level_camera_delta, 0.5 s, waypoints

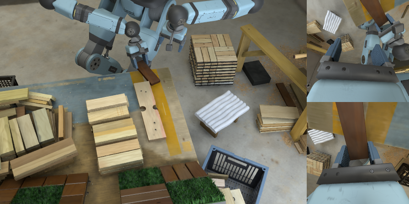R -45 1095 1152, 23 90 -37, -85 0 -53, 49. L 94 907 1081, -7 98 20, -91 -14 40, 80. Camera 1865, 1 77 64, 100 -2 0

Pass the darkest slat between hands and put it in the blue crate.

R500496500500500500490 L465490462525467499500
